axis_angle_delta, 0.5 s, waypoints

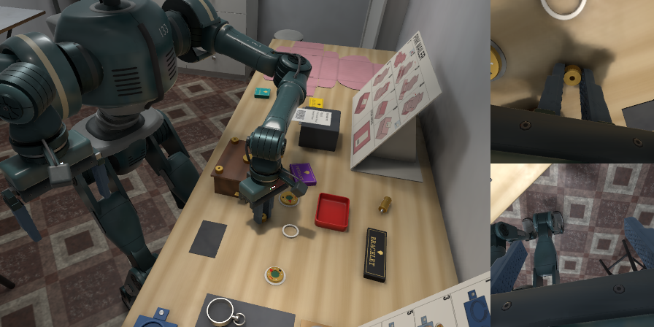R 340 -339 219, 0 0 -100, 0 -100 0, 110. L 474 7 14, 0 -1 -100, -18 -98 1, 19. Base. Camera 804 -472 646, -48 60 -63, 77 64 2

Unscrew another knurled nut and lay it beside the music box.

right position: 0.0 0.0 0.0
left position: 0.0 0.0 0.1; rotation: 0.93 0.37 0.00 0.5; gripper: 2.9
base: 0.0 0.0 0.0
